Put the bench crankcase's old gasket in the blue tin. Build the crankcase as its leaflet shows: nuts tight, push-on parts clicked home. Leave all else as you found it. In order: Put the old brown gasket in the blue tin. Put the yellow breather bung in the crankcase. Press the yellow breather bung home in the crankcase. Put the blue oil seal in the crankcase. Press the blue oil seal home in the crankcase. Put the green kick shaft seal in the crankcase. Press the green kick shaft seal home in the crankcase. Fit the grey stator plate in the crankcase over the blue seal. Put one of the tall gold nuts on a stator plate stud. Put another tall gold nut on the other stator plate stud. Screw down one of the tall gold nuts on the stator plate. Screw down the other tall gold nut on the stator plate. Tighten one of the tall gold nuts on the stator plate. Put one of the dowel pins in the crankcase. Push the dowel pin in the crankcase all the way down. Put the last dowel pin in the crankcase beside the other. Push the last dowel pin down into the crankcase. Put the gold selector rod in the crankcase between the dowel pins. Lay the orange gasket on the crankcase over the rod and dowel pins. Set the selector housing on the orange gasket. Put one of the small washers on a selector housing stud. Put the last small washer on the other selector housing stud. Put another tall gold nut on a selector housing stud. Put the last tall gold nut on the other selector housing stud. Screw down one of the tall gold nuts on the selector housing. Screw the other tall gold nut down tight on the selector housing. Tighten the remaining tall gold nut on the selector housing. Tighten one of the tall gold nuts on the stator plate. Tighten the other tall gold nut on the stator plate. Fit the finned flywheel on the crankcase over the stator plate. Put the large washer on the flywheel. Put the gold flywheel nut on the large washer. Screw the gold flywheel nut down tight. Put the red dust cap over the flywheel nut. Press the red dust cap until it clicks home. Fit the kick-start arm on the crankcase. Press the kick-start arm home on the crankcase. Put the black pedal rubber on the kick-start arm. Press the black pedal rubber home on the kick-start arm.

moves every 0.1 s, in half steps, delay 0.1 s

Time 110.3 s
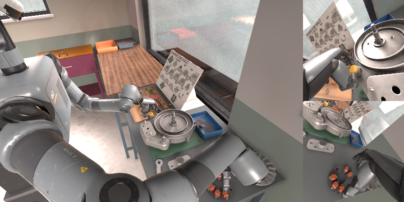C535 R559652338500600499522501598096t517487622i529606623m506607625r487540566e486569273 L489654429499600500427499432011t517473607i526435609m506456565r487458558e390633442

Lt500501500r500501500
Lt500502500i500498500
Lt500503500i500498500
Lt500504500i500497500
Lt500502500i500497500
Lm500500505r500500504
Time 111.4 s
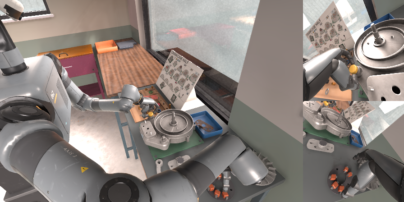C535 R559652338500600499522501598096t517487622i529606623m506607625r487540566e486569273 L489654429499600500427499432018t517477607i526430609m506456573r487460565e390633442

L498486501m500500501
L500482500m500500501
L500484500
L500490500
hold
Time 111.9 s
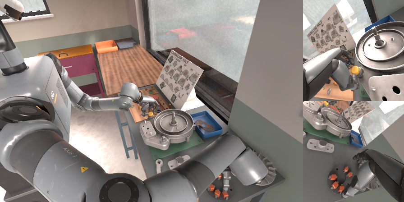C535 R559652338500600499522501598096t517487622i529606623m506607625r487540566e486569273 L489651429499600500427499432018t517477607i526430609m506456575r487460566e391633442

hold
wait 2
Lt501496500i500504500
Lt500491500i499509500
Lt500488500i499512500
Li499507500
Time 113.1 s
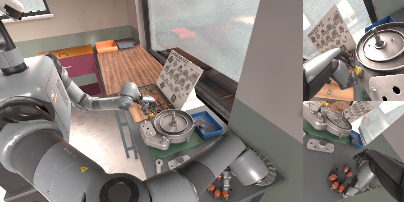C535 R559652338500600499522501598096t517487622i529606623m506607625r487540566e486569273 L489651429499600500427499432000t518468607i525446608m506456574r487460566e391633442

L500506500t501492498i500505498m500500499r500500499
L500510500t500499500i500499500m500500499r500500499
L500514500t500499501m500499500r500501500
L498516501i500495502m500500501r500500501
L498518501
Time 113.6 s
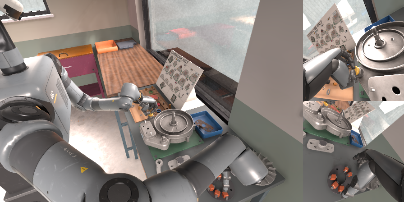C535 R558651338500600499522501598096t517487622i529606623m506607625r487540566e486569273 L489652429500600500427500432000t518463606i525446607m506456575r487460566e390633442

R501502502 L498524501t499502503i500496503
L499528503i500496503
L499532503i500495504
L500538504t499503504
L500542504t499504504
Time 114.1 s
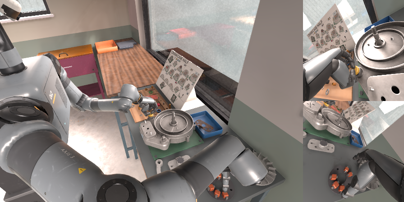C535 R558651337500600499522501598096t517487622i529606623m506607625r487540566e486569273 L489654429501600500427501432000t518462606i525445607m506456575r487460567e389633442

L502538503t500501502i500499502m500500499r500500499
L502542503t500498500i500502500m500500497r500500497
L502546503t501495499i500505499
Lt501493499i499506498m500500497r500500497
L499542503t501491499i499507498m500500497r500500497
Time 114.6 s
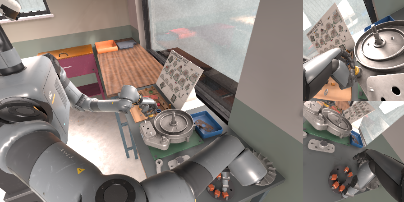C535 R558651337500600499522501598096t517487622i529606623m506607625r487540566e486569273 L489654429502600500427501432000t518460603i525448604m506456572r487460564e389633442

Lt501493500m500500497r500500497
L499538503t501494501i499504500m500500497r500500497
Lt502495501i500503501m500500497r500500497
Lt501496501m500500497
Li500502501m500500497r500499497
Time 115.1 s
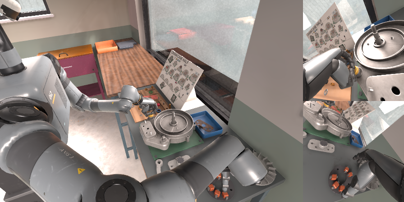C535 R558651337500600499522501598096t517487622i529606623m506607625r487540566e486569273 L489654429502600500427501432000t517460602i524449604m506456567r487459559e389633442

Lm500500497
Lt501497502
Li500501502m500499498r500499499
hold
Lr500499499
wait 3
L499528503t501499502i500500502m500500501r500500501
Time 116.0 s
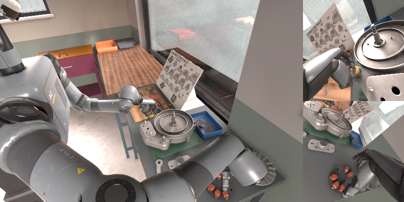C535 R558651337500600499522501598096t517487622i529606623m506607625r487540566e486569273 L489654429502600500427501432000t517460602i524449604m506455564r486457556e389633442

L499516503t500503504i500496504m500501505r500501505
L499500503t500508505i501492505m500501510r500500507
L499484503t500509505i501490505r500502508
L498476501t500510504i501490504m500500507r500502506
L499476498t500505501
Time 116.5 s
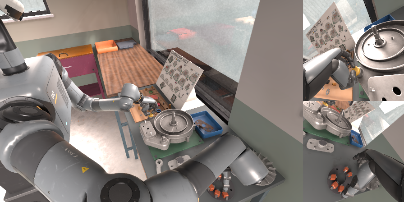C535 R559652338500600499522501598096t517487622i529606623m506607625r487540566e486569273 L489651429499600500427499432003t517467608i525439609m506456573r487459565e391633442

L499486498t500501500i500499500
Lr500500501
hold
hold
hold
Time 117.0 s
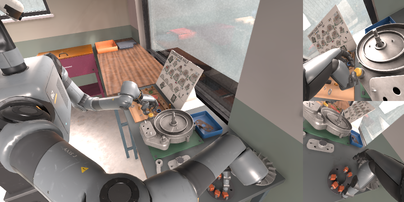C535 R559652338500600499522501598096t517487622i529606623m506607625r487540566e486569273 L489650429499600500427499432005t518469608i525438609m506456575r487460567e392633442

hold
hold
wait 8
L500502504500504500500t500503500i500497500
L502502508500510500500t500509500i501492500
L505502511499516498500t500512500i501488500
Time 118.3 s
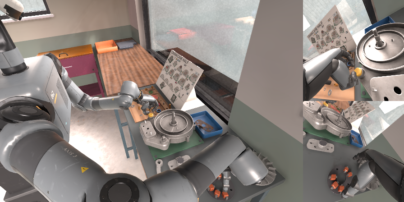C535 R559652338500600499522501598096t517487622i529606623m506607625r487540566e486569273 L489650430499600500425499434009t517471608i526435609m506456575r487460567e391633443

L506504513499522498500t500510500
L507506519499528498500
L508506521497532499500
L509508523497532499500e484482538
L507508524500534500500
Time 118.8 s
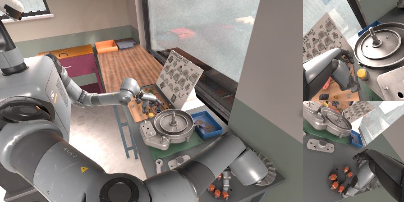C535 R559652338500600499522501598096t517487622i529606623m506607625r487540566e486569273 L491652435499600499410499457023t517481608i526426609m506456575r487460567e386630451

L507508524500536500500
L509508523497536499500
L509508523497536499500
L509506523497536499500
L509506523499534498500
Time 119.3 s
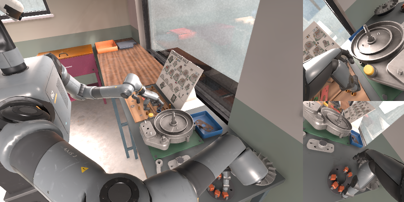C535 R559652338500600499522501598096t517487622i529606623m506607625r487540566e486569273 L494654441499600498401499490023t517481608i526426609m506456575r487460567e384624460

L510508524499534498500
L509508523497536499500
L509508523497536499500
L510510524497536499500
L509514523498534501500
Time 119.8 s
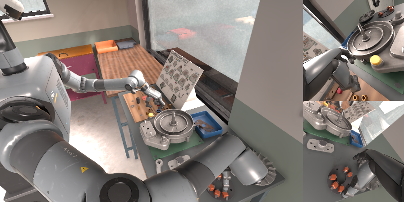C535 R559652338500600499522501598096t517487622i529606623m506607625r487540566e486569273 L496657448499600497403499524023t517481608i526426609m506456575r487460567e385616468

L509516523498534501500
L509518523498536501500
L509518523498536501500
L509518523498536501500
L509518523500536500500
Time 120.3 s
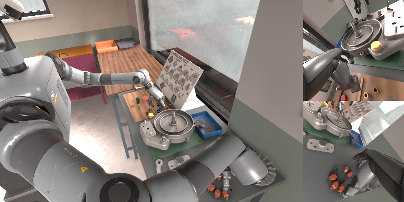C535 R559652338500600499522501598096t517487622i529606623m506607625r487540566e486569273 L499662454496600496416499555023t517481608i526426609m506456575r487460567e393611472

L508518521500534500500
L508516521498534501500
L507516519498532501500
L508514516498526501500
L506514513500520500500
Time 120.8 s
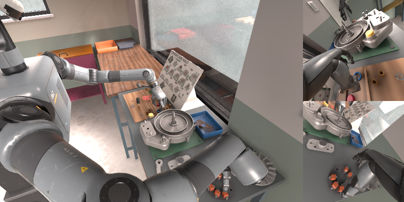C535 R559652338500600499522501598096t517487622i529606623m506607625r487540566e486569273 L501666460494600496437499577023t517481608i526426609m506456575r487460567e403608472

L502516508500514500500
L500520504500508500500
L501518502
L500512500
hold
